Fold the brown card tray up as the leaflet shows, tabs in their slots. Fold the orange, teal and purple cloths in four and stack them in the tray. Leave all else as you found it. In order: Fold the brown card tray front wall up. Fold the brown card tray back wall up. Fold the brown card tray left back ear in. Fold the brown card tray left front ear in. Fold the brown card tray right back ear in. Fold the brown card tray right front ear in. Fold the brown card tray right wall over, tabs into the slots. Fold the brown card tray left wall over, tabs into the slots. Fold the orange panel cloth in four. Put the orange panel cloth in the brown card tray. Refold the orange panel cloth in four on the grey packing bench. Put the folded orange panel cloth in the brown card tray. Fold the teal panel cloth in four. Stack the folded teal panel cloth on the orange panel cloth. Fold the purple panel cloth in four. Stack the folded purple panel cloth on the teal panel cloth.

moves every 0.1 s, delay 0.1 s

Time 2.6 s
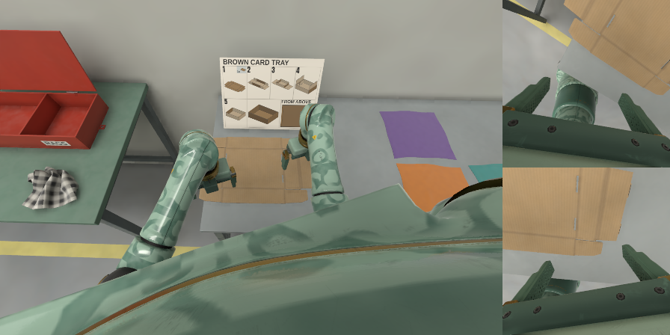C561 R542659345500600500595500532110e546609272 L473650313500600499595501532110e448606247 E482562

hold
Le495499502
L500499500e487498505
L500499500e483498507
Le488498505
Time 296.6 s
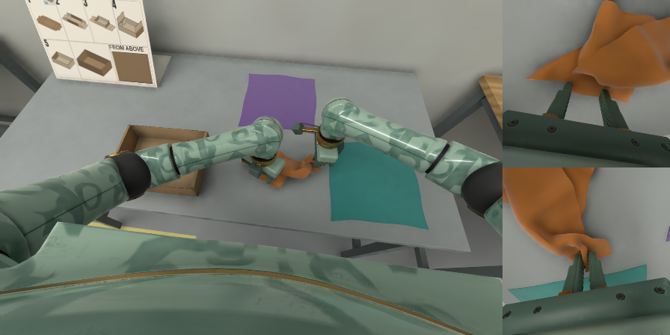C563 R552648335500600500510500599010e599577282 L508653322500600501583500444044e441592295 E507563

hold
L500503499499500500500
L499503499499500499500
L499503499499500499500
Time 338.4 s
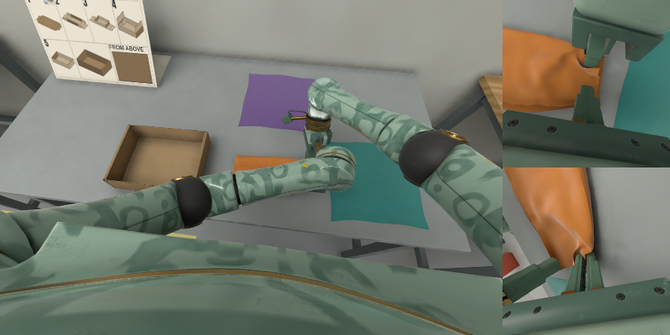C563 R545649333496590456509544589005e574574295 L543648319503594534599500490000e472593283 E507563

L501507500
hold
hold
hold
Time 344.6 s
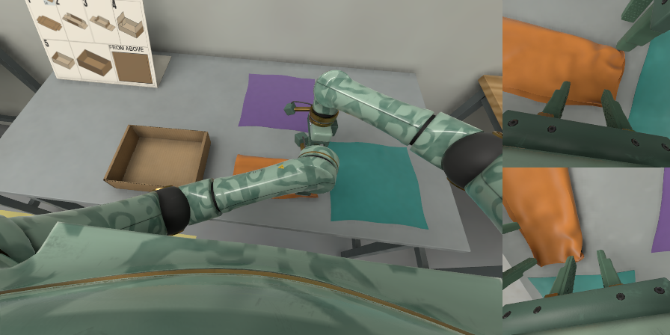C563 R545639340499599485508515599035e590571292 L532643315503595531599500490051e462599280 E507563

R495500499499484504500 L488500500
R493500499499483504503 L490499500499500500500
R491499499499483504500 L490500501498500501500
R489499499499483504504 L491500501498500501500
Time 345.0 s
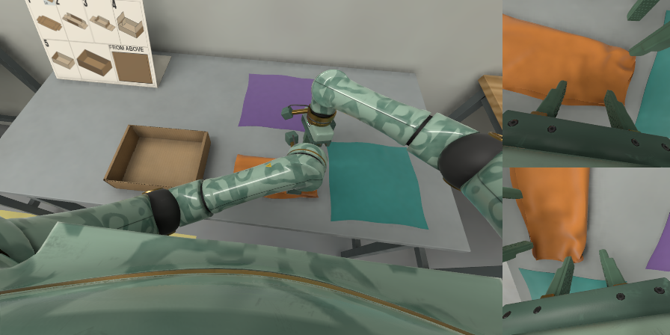C563 R543639339498599483483516597042e589572292 L527643315504596529599499490061e457600279 E507563

R488500500499483504500 L492500500498500500500
R488500501499483503504 L492501500498500500500
R487499500499483503500 L492501500497500501500
R487499500499484504504 L492501500
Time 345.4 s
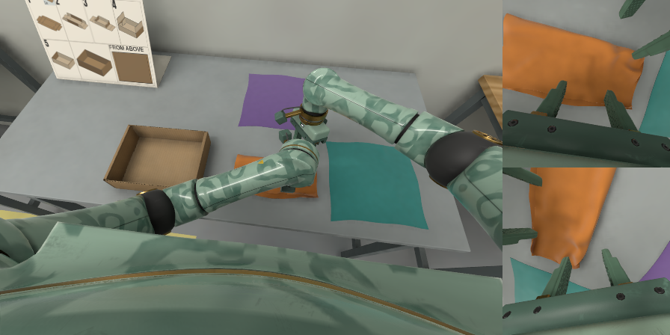C563 R538639339497598481458517589049e584572293 L524643315503597526599500490061e454601279 E507563

R486499501499484504500 L492501501498500500500
R486500500499483504503 L493502501497500500500
R487500500499483504500 L493502501e495499504
R488500500499484503504 L494501501498500500500
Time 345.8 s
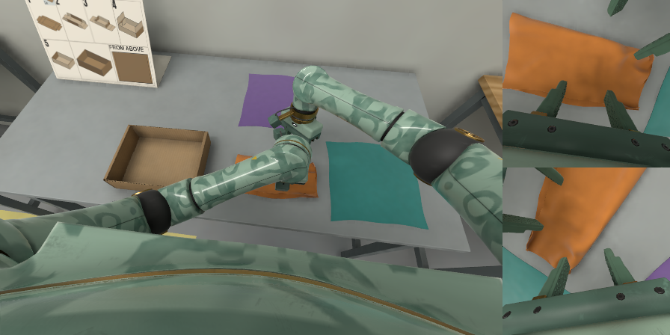C563 R532639339497597478435515575056e578573295 L520644315503598522599500490061e452601279 E507563

R489499500499484503500 L494501500498500500500
R490499500499484504500 L494502500498500501500
R491500499499485504500 L495502500497500501500
R492501499500486504500 L497501500
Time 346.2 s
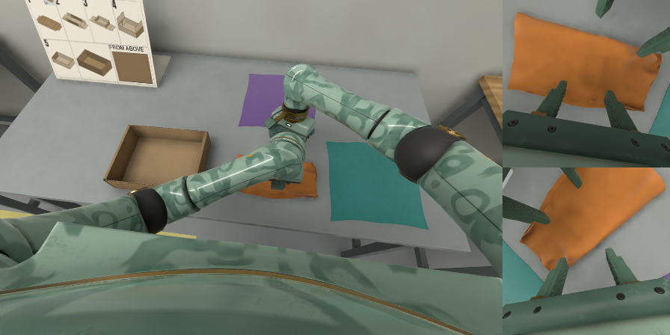C563 R527639340498597475418512556060e572573296 L518644316502598519599500490061e450601280 E507563

R492502498500487504500 L497501501498500500500
R492502498500487503500 L497501500498500500500
R492503497500487503500 L498501500
R493504497500487504500 L499501500
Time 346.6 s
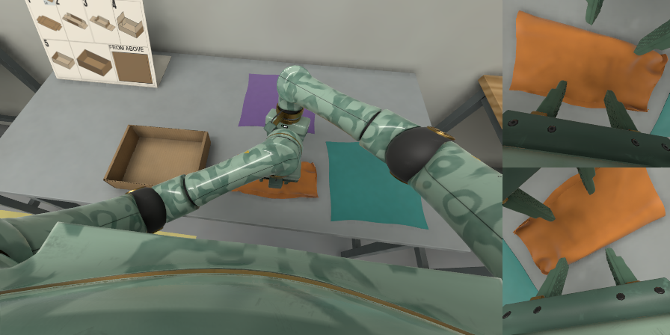C563 R524640339498597474408508538060e569574296 L517645316502599516599500490061e449601280 E507563

R494505497500487504500 L499501501
R493505496500487504500
R493505496500487504500
R494504497500488503500 L500501500
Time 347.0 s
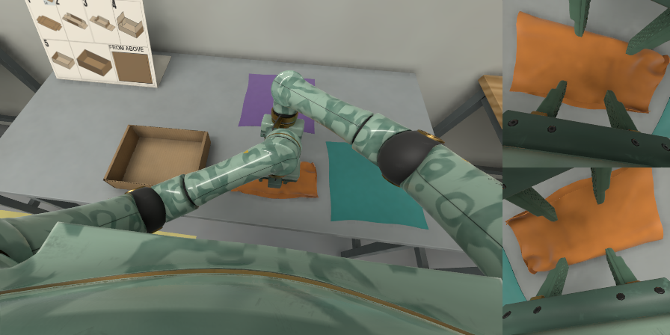C563 R521643337497596474402503519060e566575295 L516646316502599516599500490061e449601280 E507563

R496503498500493502500
L500500500
hold
hold
R501503498 L501503498
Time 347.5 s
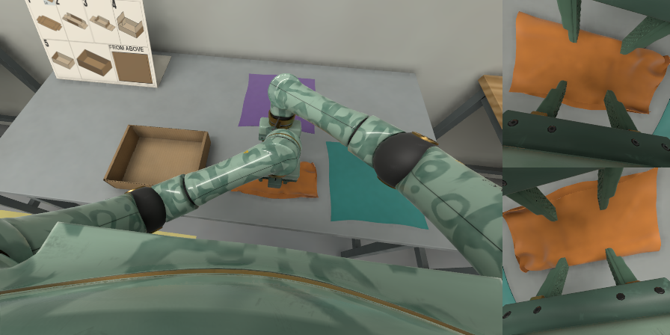C563 R519644337497596473401500510060e564576295 L516646316502599516599500490061e449601280 E507563

R502507496 L502508497
R502509495 L502510496
R502509495 L502509496
R502509496 L502509496
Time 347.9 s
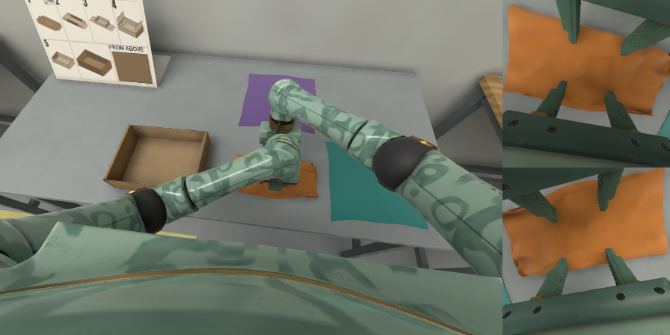C563 R520647335497596473401500510060e565577294 L517649315502599516599500490061e449601280 E507563

R502508496 L502509497
R501505497 L501505498
hold
hold
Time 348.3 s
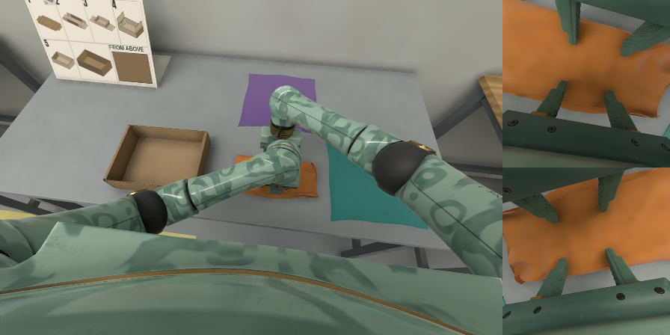C563 R521650334497596473401500510060e565579293 L518652314502599516599500490061e450602279 E507563

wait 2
R500500500 L500501500
R500502499 L500502500
R500503498 L500503500
R500504498 L500503500
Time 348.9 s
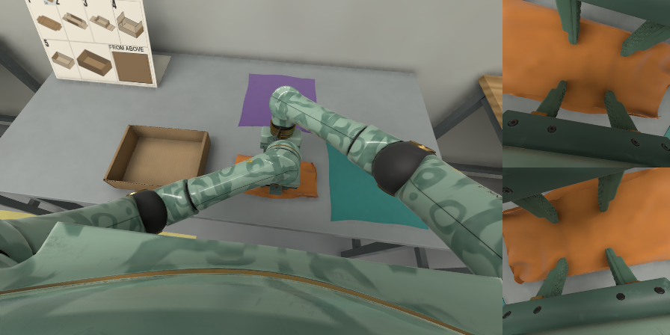C563 R521650334497596473401500510060e565579293 L517653314502599516599500490061e449602279 E507563

R500504499 L500503500
R500504498
L500503500499500500497
L500503500499500500496
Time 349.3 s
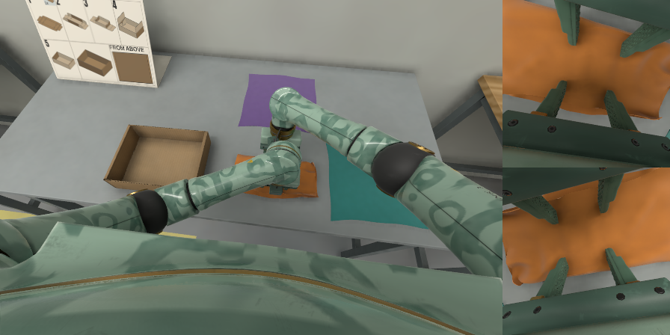C563 R521651334497596474401500510060e565579293 L518653315501599516599500490061e450602280 E507563

hold
R500503499 L500503500500500499503
hold
L499504500
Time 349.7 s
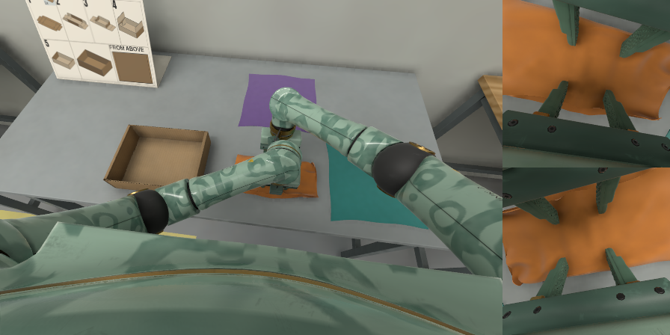C563 R521651334497596474401500510060e565579293 L518653315502599516599500490060e450602280 E507563

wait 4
L499503500500500500500
R500503499500500500500
hold
L499504500500500500500
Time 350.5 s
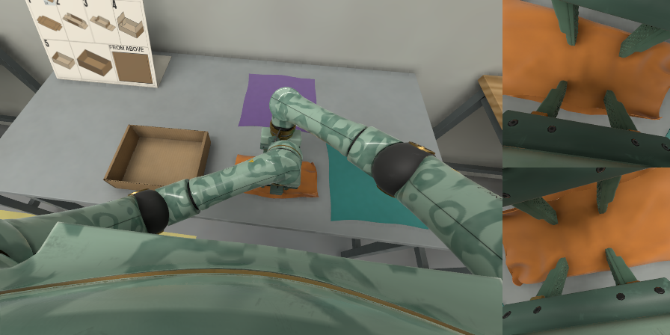C563 R521651334497596474401500510060e565579293 L518653315501599516599501490060e450602280 E507563

hold
R500504499
L499503500
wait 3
R500503499 L499504500
R500503499500500500494 L499504500499500500495
hold
L499503500
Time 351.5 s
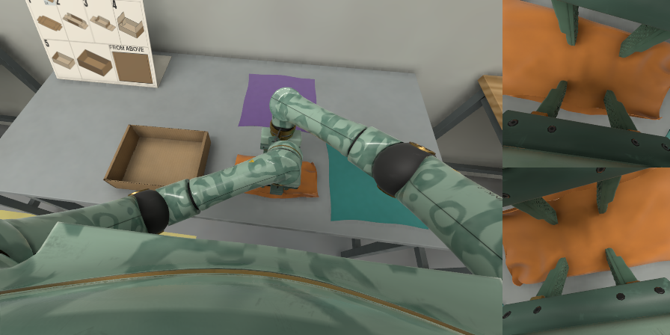C563 R521651334497597474401500510060e565579293 L518653315501599516599501490058e450601280 E507563

hold
R501504499499500500495 L499503500500500500494
L499504500
hold
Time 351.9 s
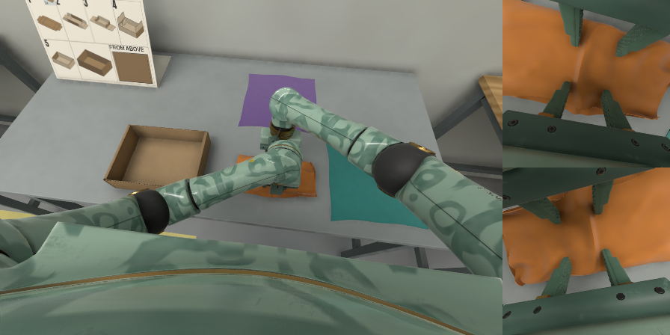C563 R521651334497596474401499510050e565579293 L518653315501599516599501490050e451601280 E507563

R501503499
R501503499500500500494 L499503500500500500495
hold
R500504498 L499504500
